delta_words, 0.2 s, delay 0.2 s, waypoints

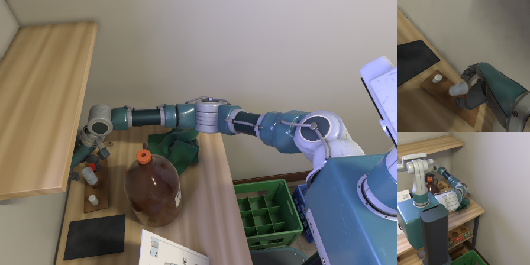R -379 759 452, -1 100 0, -92 -1 -40, 52, tips 15 13 124, 24 80 125, 7 80 125, -10 40 66, -22 39 60. Base. Camera 1620, -1 78 63, 100 1 0

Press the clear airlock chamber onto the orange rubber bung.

R right 0 close 12t500507500i500493500m500494500r500500499l500500500 B500500500
